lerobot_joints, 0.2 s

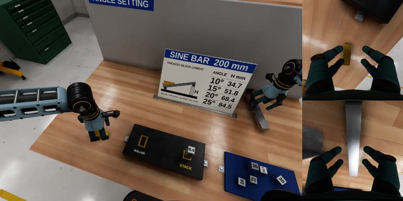R joints 65 66 -76 57 -94 77 -93, 488 -552 966, 0 0 -100, -12 -99 0, 50, tips 18 -33 131, 19 33 131, -19 33 131, -19 -33 131. L joints 90 55 -111 123 -101 72 -106, 379 184 983, 0 0 -100, -100 -9 0, 44, tips 19 30 131, 19 -30 131, -19 -30 131, -19 30 131. Torso joints 823. Base. Camera 128 -5 1515, 60 -3 -80, -5 -100 0
{"right_j1.pos": 64.7, "right_j2.pos": 65.5, "right_j3.pos": -75.9, "right_j4.pos": 56.9, "right_j5.pos": -93.8, "right_j6.pos": 76.7, "right_j7.pos": -92.6, "right_grip.pos": 45, "right_thumb_x.pos": 18.3, "right_thumb_y.pos": -33.1, "right_thumb_z.pos": 130.8, "right_index_x.pos": 18.6, "right_index_y.pos": 33.0, "right_index_z.pos": 130.9, "right_middle_x.pos": -18.6, "right_middle_y.pos": 32.6, "right_middle_z.pos": 131.1, "right_ring_x.pos": -18.6, "right_ring_y.pos": -32.6, "right_ring_z.pos": 131.1, "left_j1.pos": 90.2, "left_j2.pos": 55.0, "left_j3.pos": -111.1, "left_j4.pos": 122.6, "left_j5.pos": -101.5, "left_j6.pos": 72.2, "left_j7.pos": -105.5, "left_grip.pos": 39, "left_thumb_x.pos": 18.6, "left_thumb_y.pos": 29.8, "left_thumb_z.pos": 130.9, "left_index_x.pos": 18.6, "left_index_y.pos": -29.9, "left_index_z.pos": 131.2, "left_middle_x.pos": -18.6, "left_middle_y.pos": -29.6, "left_middle_z.pos": 131.2, "left_ring_x.pos": -18.6, "left_ring_y.pos": 29.6, "left_ring_z.pos": 131.0, "t1.pos": 823.0, "forward.pos": 0.0, "left.pos": 0.0, "turn_left.pos": 0.0}

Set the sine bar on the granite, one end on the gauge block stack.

{"right_j1.pos": 65.0, "right_j2.pos": 65.6, "right_j3.pos": -75.8, "right_j4.pos": 57.1, "right_j5.pos": -93.9, "right_j6.pos": 77.0, "right_j7.pos": -92.5, "right_grip.pos": 45, "right_thumb_x.pos": 18.3, "right_thumb_y.pos": -32.8, "right_thumb_z.pos": 131.5, "right_index_x.pos": 18.6, "right_index_y.pos": 33.3, "right_index_z.pos": 131.5, "right_middle_x.pos": -18.6, "right_middle_y.pos": 32.4, "right_middle_z.pos": 130.8, "right_ring_x.pos": -18.6, "right_ring_y.pos": -32.3, "right_ring_z.pos": 131.3, "left_j1.pos": 92.1, "left_j2.pos": 60.0, "left_j3.pos": -115.0, "left_j4.pos": 119.2, "left_j5.pos": -100.6, "left_j6.pos": 69.3, "left_j7.pos": -118.9, "left_grip.pos": 40, "left_thumb_x.pos": 18.6, "left_thumb_y.pos": 30.3, "left_thumb_z.pos": 130.9, "left_index_x.pos": 18.6, "left_index_y.pos": -30.3, "left_index_z.pos": 131.2, "left_middle_x.pos": -18.6, "left_middle_y.pos": -29.7, "left_middle_z.pos": 131.3, "left_ring_x.pos": -18.6, "left_ring_y.pos": 29.6, "left_ring_z.pos": 131.1, "t1.pos": 820.8, "forward.pos": 0.0, "left.pos": 0.3, "turn_left.pos": 0.0}
